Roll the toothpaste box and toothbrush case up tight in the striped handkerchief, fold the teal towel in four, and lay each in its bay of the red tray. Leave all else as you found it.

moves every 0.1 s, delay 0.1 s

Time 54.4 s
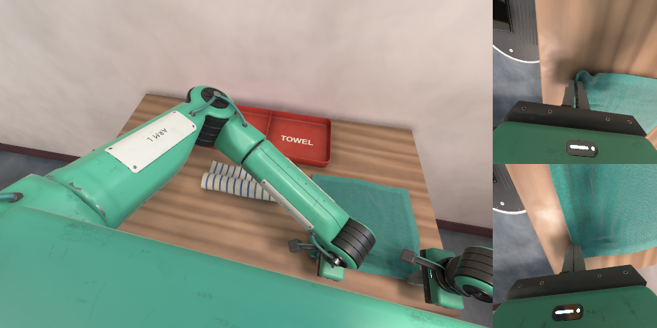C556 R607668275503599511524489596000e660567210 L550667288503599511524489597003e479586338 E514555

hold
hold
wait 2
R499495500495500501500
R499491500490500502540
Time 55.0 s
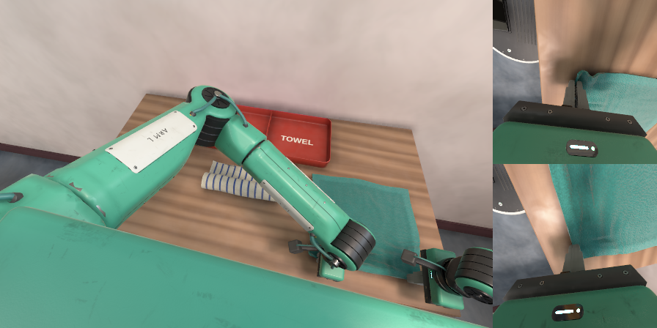C556 R607668275503599511524489597000e660567210 L550667288503599511524489597003e479586338 E514555

R499492500492500502540
R499495500497500501532
R500497500
hold
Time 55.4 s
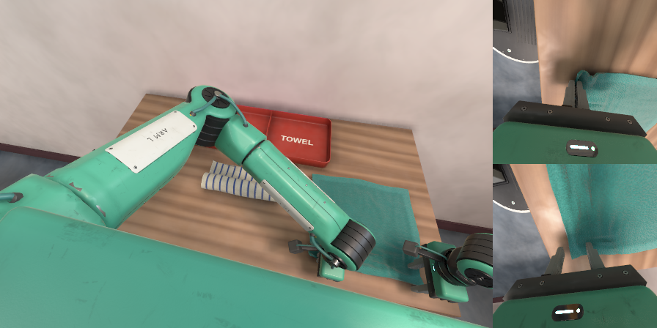C556 R607665275500600502524498597044e660567212 L550667288503599511524489597003e479586338 E514555

R500502501
R499504501
R499505500
R499505499
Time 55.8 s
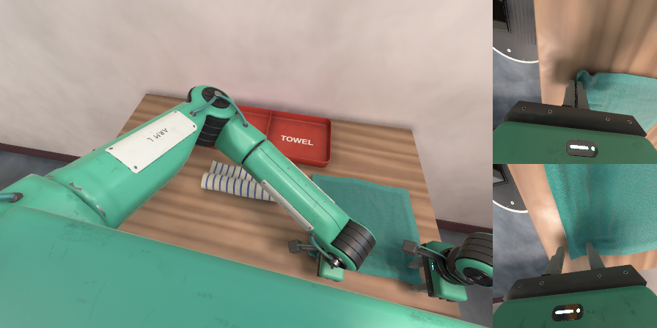C556 R607667276500600502524498597044e660568213 L550667288503599511524489597003e479586338 E514555

hold
hold
hold
R498500498
R497501495
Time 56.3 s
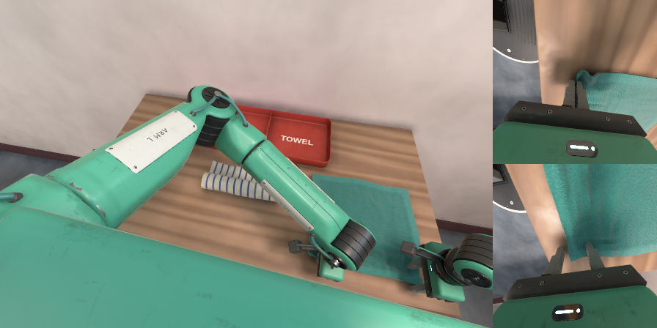C556 R607668276500600502524498597044e660568213 L550667288503599511524489597003e479586338 E514555

R498502494
R499502496
hold
hold
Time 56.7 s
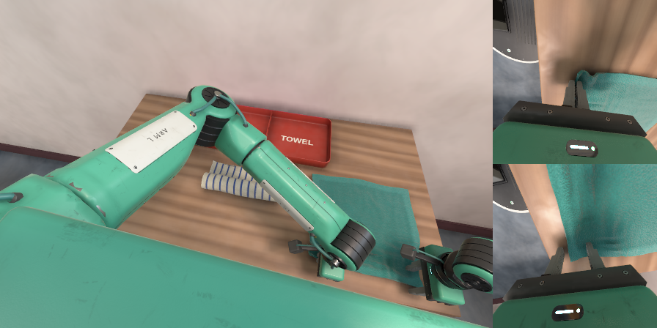C556 R607668274501600502524498597044e660568212 L550667288503599511524489597003e479586338 E514555

R499502499
hold
R499501499
hold
R499501500499500500489
R500501503
R500501505500500500479
R501501506
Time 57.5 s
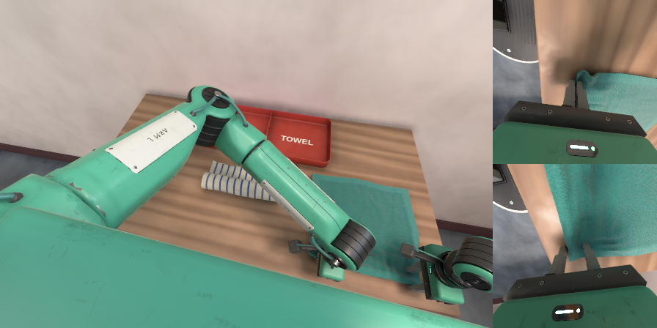C556 R607668275501600502524498597033e660568213 L550667288503599511524489597003e479586338 E514555

R501501505501499500490
R501502506502499499500
R501501506503500499494
R501501507506501498494
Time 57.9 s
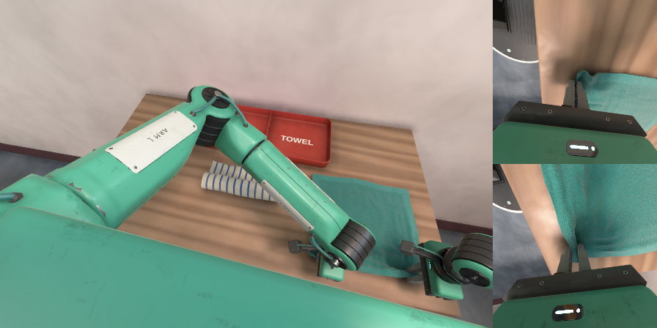C556 R607668277501600504523496597012e660569214 L550667288503599511524489597003e480586338 E514555

R501501505507500498500
hold
R499501501501500500500
hold
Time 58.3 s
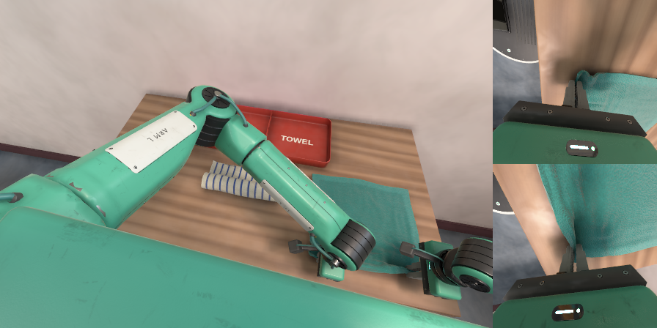C556 R608669279503599511523489597007e660568213 L550667288503599511524489597003e479586338 E514555

R499500501
R499499501 L499500501
R500495503498500501500 L499495503498500501500
R501487506494500501500 L500488506495500501500
R503476512490500502490 L501477512490500502500
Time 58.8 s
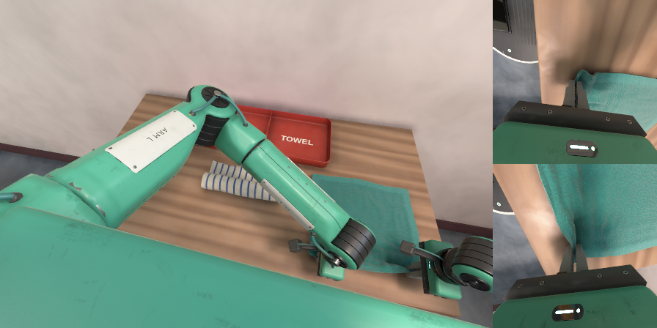C556 R608667280502600508524491597006e660568214 L550666289502600508524491597003e478584339 E514555

R504469517488500503500 L503468518488500503500
R505465524489500503500 L505464526489499503500
R507468529490500502500 L507466532491500503500
R508472533492500502500 L508470536492500503500
